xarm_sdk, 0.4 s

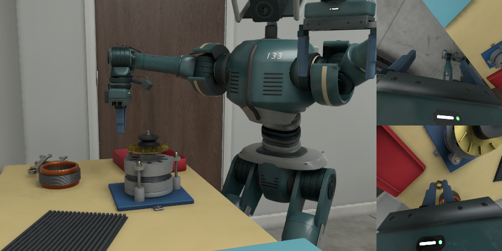R 390 -293 168, 1 0 -100, 80 60 1, 18. L 455 352 357, 0 0 -100, 0 -100 0, 110. Base. Camera 1206 612 381, -77 -61 -17, -62 78 1
right.set_servo_cartesian([390.1, -293.5, 167.9, 179.5, 0.2, 126.6])
right.set_gripper_position(140)
left.set_servo_cartesian([455.1, 351.9, 356.6, 179.9, 0.0, 0.0])
left.set_gripper_position(850)
base.move(0.0, 0.0, 0.0)

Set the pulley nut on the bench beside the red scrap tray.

right.set_servo_cartesian([380.8, -340.3, 114.2, 179.5, -0.1, 84.7])
right.set_gripper_position(1)
left.set_servo_cartesian([455.0, 352.2, 356.2, 180.0, 0.0, 0.1])
base.move(-0.1, 0.1, 0.0)
